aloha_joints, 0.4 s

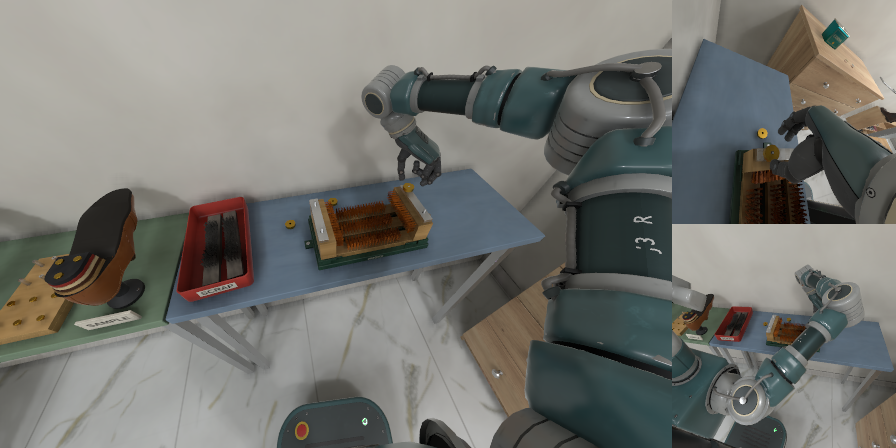R joints 115 32 -121 76 94 -110 145, 583 -261 945, 0 1 -100, -35 -94 -1, 40, tips 15 20 125, 24 77 126, 6 73 126, -10 41 61, -22 40 57. Torso joints 580. Base. Camera 133 -11 1299, 66 -7 -75, -11 -99 0
[2.001, 0.552, -2.114, 1.326, 1.647, -1.913, 2.533, 0.42, 0.015, 0.020, 0.125, 0.024, 0.077, 0.126, 0.006, 0.073, 0.126, -0.010, 0.041, 0.061, -0.022, 0.040, 0.057, 0.580, 0.000, 0.000, 0.000]

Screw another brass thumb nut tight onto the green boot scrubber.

[2.141, 0.808, -2.172, 1.729, 1.317, -1.566, 1.924, 0.38, 0.015, 0.021, 0.125, 0.024, 0.073, 0.125, 0.006, 0.073, 0.126, -0.010, 0.041, 0.064, -0.022, 0.040, 0.058, 0.580, 0.000, 0.000, 0.000]
